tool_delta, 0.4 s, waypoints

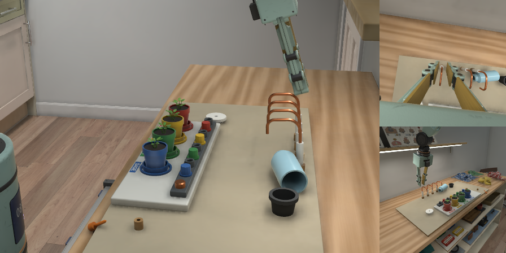R 253 392 1255, 31 95 -5, -17 1 -99, 27. Base. Camera 1412, 0 37 93, 100 1 0

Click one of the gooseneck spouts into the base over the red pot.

R484500546500501498499 B500500500
